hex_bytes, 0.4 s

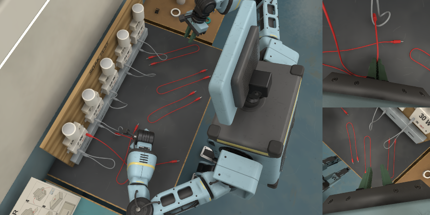R 144 1158 808, -24 96 -15, -55 0 84, 24. L -93 1375 352, -18 97 16, 64 0 77, 3. Base. Camera 1446, 1 93 36, 100 -1 0

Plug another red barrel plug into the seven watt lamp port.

800800800800800800C7E5D08387258026E6801FFF800800800
